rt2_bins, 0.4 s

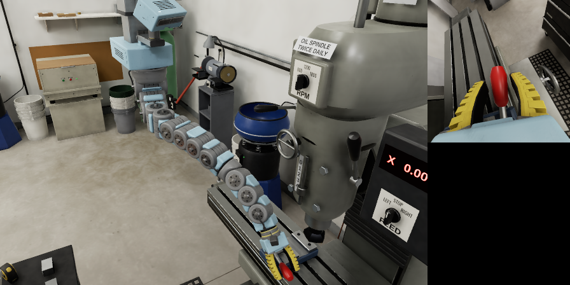R 952 147 984, 68 5 -73, -13 -97 -19, 48. Base. Camera 1459 -430 1869, -77 44 -47, 49 87 1

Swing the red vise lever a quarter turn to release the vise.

0 123 122 154 128 128 129 18 128 128 128
